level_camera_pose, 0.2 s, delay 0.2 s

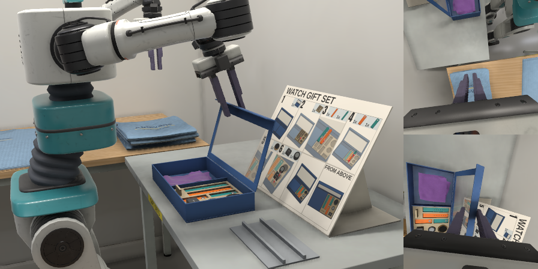R 80 232 1259, 29 95 10, 90 -31 31, 36. L -166 134 1610, 1 100 0, -95 1 -32, 13. Base. Camera 447, -1 23 97, 100 4 0
R520558565529595510590469531036 L459534653501600500405501468013 B500500500

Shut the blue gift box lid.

R517558563
